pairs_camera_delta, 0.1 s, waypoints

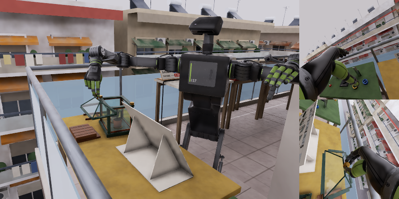R -264 -30 1062, -3 96 28, 3 28 -96, 13, tips 15 32 124, 24 60 126, 6 58 125, -10 43 56, -22 42 51. L 413 -32 727, -54 83 -10, 47 41 78, 96, tips 15 12 123, 21 -106 124, 4 -106 125, -13 -107 122, -28 -104 102. Base. Camera 609, 3 -96 -29

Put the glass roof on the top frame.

R: position x=+12 y=-87 z=+47 rotation rx=+0.1 ry=+0.2 rz=-0.3 grip=-13 thumb thumb_x=+3 thumb_y=+18 thumb_z=-7 index index_x=-2 index_y=-12 index_z=-5 middle middle_x=+0 middle_y=-7 middle_z=-3 ring ring_x=+0 ring_y=+0 ring_z=+0 little little_x=+1 little_y=-1 little_z=+1 | L: position x=+0 y=+0 z=+0 rotation rx=+0.1 ry=-0.3 rz=+0.1 index index_x=+0 index_y=+0 index_z=+0 middle middle_x=+0 middle_y=+0 middle_z=+0 | base forward=+0 left=+0 turn_left=+0.0
